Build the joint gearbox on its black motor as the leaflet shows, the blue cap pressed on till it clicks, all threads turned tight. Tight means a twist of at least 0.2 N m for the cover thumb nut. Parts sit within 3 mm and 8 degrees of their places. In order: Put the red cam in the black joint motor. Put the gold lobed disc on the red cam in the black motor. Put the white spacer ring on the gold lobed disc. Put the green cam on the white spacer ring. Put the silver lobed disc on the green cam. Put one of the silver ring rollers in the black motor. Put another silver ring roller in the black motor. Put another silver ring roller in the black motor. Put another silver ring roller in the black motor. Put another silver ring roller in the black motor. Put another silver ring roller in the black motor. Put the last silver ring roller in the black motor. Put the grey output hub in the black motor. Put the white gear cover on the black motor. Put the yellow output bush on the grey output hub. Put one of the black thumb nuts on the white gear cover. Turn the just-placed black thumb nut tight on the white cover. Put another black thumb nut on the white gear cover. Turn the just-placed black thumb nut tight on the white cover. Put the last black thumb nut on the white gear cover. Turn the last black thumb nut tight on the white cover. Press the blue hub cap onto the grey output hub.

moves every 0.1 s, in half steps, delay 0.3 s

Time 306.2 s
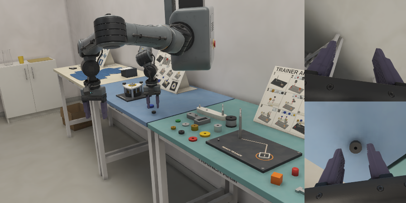C517 R491639677500600500600500491042e491539744 L433607562500600500403500525067e467515501

R500532500
R500518500
hold
R498500501
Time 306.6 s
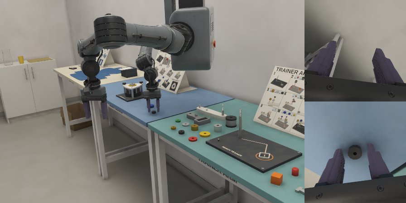C517 R491645677500600500600500490042e491543744 L433607562500600500403500524067e467515501

R498500501500500500460
R500500500500500500460
R500500500500500500460
hold
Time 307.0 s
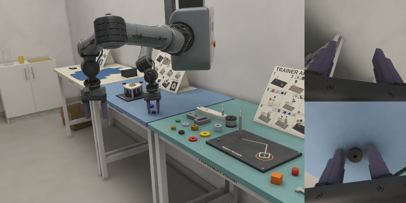C517 R491647677500600500600500491042e491545744 L433607562500600500403500525067e467515501

hold
R500500500500502500468
hold
hold
hold
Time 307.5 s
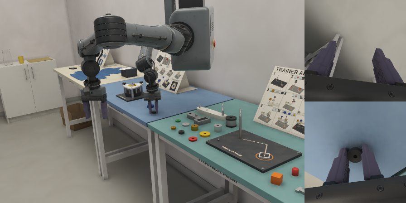C517 R491647677500600500600500491026e492545744 L433607562500600500403500525067e467515501

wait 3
R498474501500498500500
R496450508500492500500
R482446530500472500500
R468450552502450499500e535446537
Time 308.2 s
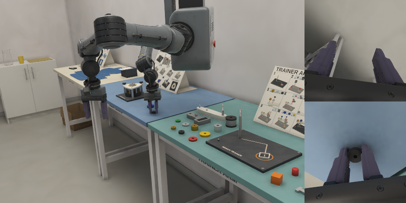C517 R491646677500600500599500490025e492545744 L433607562500600500403500525067e467515501

R457454568502432499500e550442543 Le500498500
R453458579500422500500e561452545
R453462584500416500500e563458542
R452466585500412500500
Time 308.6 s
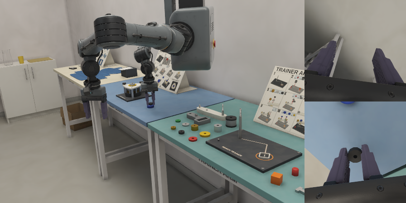C517 R486634685500600500598500518025e496535749 L433607562500600500403500525067e467515501

R452468585500412500500
R454470585500410500500
R459470585501410502500
R462472582501410502500e535480512
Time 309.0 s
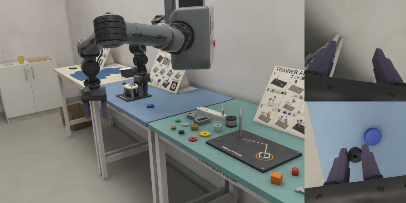C517 R477627702500600500573500568025e510525758 L433607562500600500403500525067e466514501

R464476581500408500500e523480506
R464478581500408500500e521482505
R467478579500410500500
R472480578500410500500
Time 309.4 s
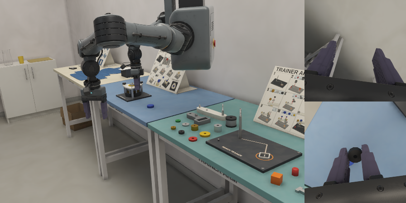C517 R466619723500600500505500600025e519521762 L433607562500600500403500525067e467514501

R473484577501410502500
R476488575501410502500
R481494567500418500500e495486496
R482500559502430499500
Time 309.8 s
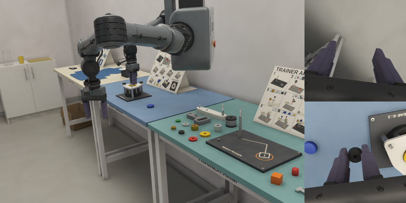C517 R459615740500600499440501580025e523518763 L433607562500600500403500525067e467515501

R488510545503446501500
R493518529501462502500e499518503
R499514513500480500500e503522505
Re501508502
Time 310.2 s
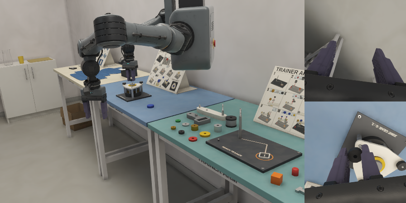C517 R455614755500600500406500534025e522516763 L433607562500600500403500525067e467514501

hold
hold
R499512498
R498524497
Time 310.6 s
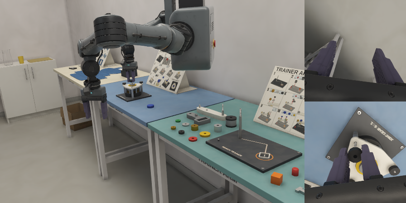C517 R455616757500600500402500522025e522518763 L433607562500600500403500525067e467514501

R498526497
R499520498
R501514502
R502510503
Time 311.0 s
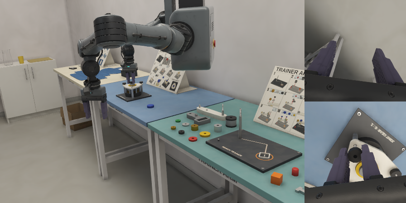C517 R454620757500600500402500522025e521519763 L433607562500600500403500524067e467514501

R501506504
R499504503
R500504500
R500506500
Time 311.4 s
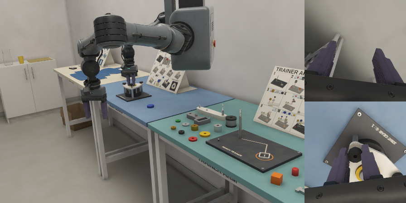C517 R455623757500600500402500522025e521521763 L433607562500600500403500525067e467514501

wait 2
R500500500
R500494500
R500492500
hold
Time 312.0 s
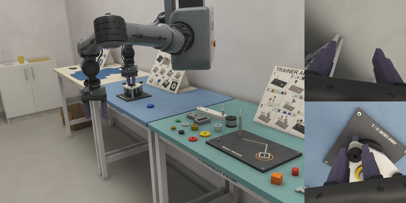C517 R455623757500600500402500522025e520521763 L433607562500600500403500525067e467514501

R500502500
R500506500
hold
R498502501
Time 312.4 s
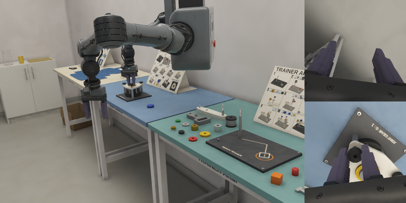C517 R455622757500600500402500522025e521521763 L433607562500600500403500525067e467514501

hold
R499500498
hold
R502500499
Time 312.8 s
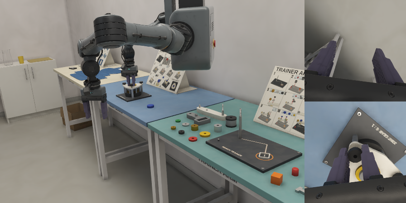C517 R455623757500600500402500522025e520521763 L433607562500600500403500525067e467514501

hold
hold
R501498502
R499498503
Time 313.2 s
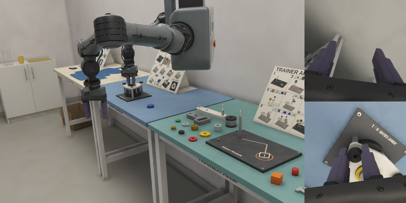C517 R455623757500600500402500522025e520521763 L433607562500600500403500525067e467514501

hold
hold
R500504500
hold
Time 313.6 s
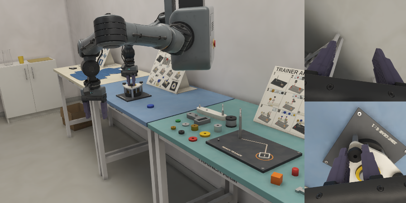C517 R455623757500600500402500522025e521521763 L433607562500600500403500525067e467514501

R500504500
hold
R500500500
hold
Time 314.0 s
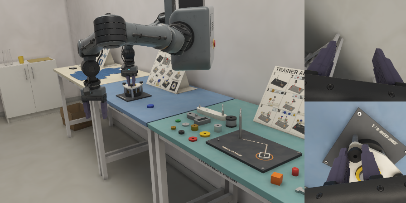C517 R455624757500600500402500522025e520521763 L433607562500600500403500525067e467514501

hold
R500504500
R500508500
R500510500e501512502
R500508500e505514504
hold
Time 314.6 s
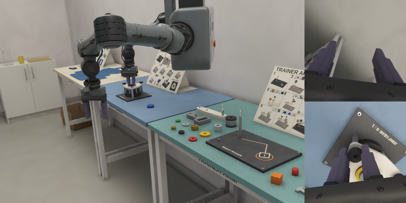C517 R455624757500600500402500522025e520522763 L433607562500600500403500525067e467514501

hold
hold
R500502500500546500500
R500502500500594500500
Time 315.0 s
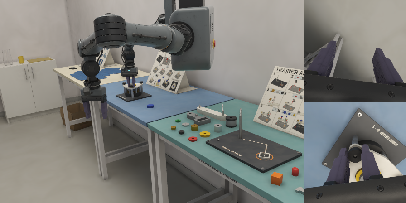C517 R455625757500600500402500522025e520524763 L433607562500600500403500525067e467514501

R500502500500608500500
R500502500500608500500
R500502500500610500500
R500502500500610500500e504510502
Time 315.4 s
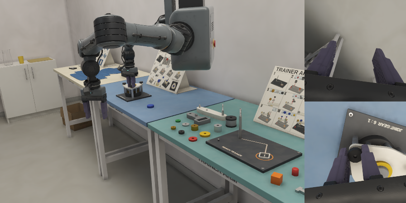C517 R455625757500600500416500554025e521525763 L433607562500600500403500525067e467514501

R500502500500608500500
R500502500500608500500
R500502500500608500500e502506503
R500502500500610500500
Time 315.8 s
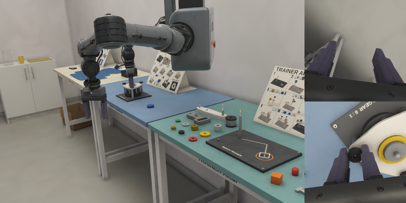C517 R455626757500600500484500599025e522528764 L433607562500600500403500525067e467515501

R500504500500608500500
R500504500500608500500
R500504500500610500500
R500504500500610500500e503506501
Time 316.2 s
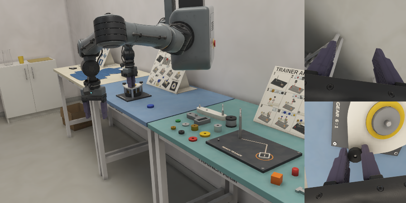C517 R455626757500600500570500571025e522530764 L433607562500600500403500525067e467514501

R500504500500608500500
R500504500500608500500
R500504500500608500500
R500504500500608500500
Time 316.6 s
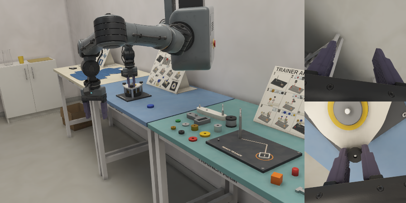C517 R455626758500600500600500496025e523532764 L433607562500600500403500525067e467514501

R500504500500610500500e500504500
R500504500500610500500
R500504500500608500500
R500504500500608500500e496500501
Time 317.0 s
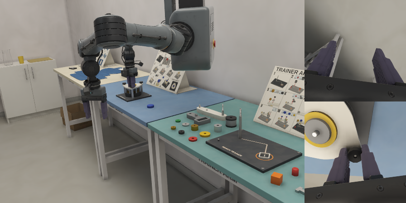C517 R455626757500600500572500430025e524535765 L433607562500600500403500525067e467515501

R500504500500608500500
R500504500500608500500e500502500
R500504500500610500500
R500504500500602500500
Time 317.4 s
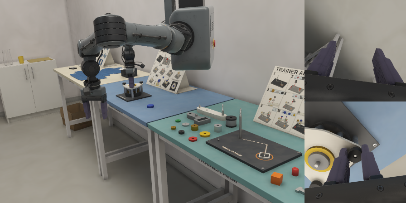C517 R455626757500600500486500401025e524535765 L433607562500600500403500525067e467514501

R500504500500562500500
R500504500500520500500
hold
hold
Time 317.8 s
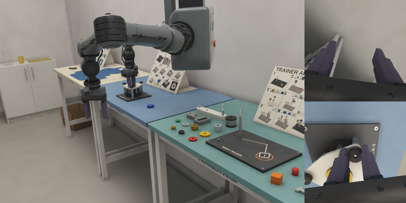C517 R455626757500600500424500434025e524536765 L433607562500600500403500525067e467514501

R500504500500500500510
hold
hold
hold
hold
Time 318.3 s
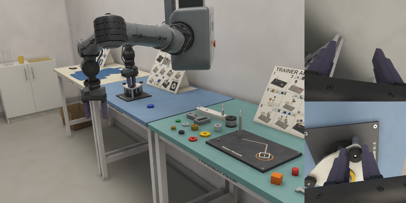C517 R455626757500600500418500442025e524536765 L433607562500600500403500525067e467514501

hold
R498498501500474500500
R498498501500430500500e497488499
R500500500500402500500
R500500500500394500500
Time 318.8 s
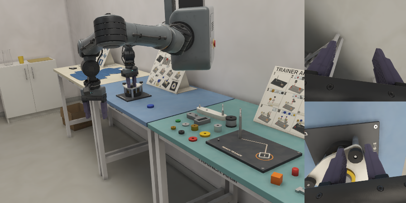C517 R455626757500600500419500442035e524537765 L433607562500600500403500525067e467514501

R500500500500392500500
R500500500500392500500
R500500500500392500500e497488499
R500500500500392500500
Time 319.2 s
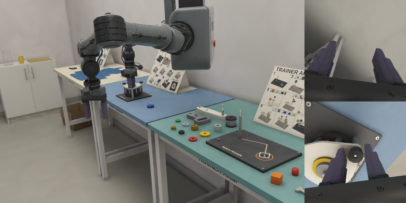C517 R455626757500600500461500408035e524535765 L433607562500600500403500525067e467514501

R500500500500392500500
R500500500502394499500
R500500500500394500500e496488501
R500500500500392500500
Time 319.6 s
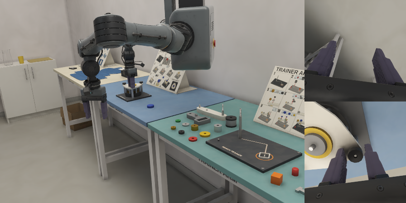C517 R455626757500600500552500414035e523533764 L433607562500600500403500525067e467514501

R500498500500392500500
R500500500500392500500
R500500500500392500500e497484499
R500500500500394500500
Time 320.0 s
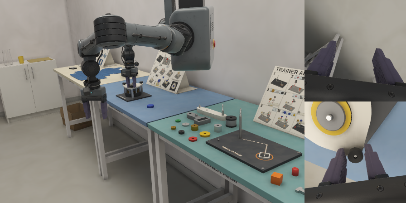C517 R455626757500600500595500470035e522531764 L433607562500600500403500525067e467515501

R500500500500392500500
R500500500500392500500
R500500500498392501500
R500500500500394500500e496484498
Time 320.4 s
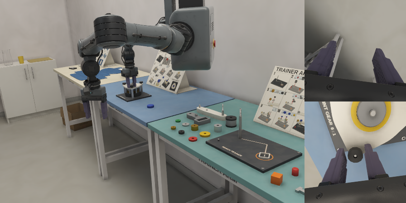C517 R455626757500600500581500559035e522528764 L433607562500600500403500525067e467514501

R500500500500392500500
R500498500500392500500
R501500502500392500500
R500500500500392500500
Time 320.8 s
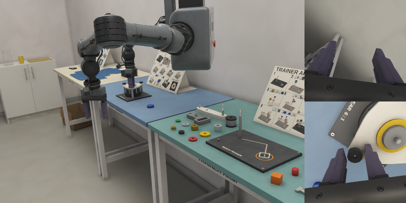C517 R455626757500600500512500599035e521526764 L433607562500600500403500525067e467514501

R500500500500394500500
R500500500500394500500
R500500500500418500465
R500500500500460500500
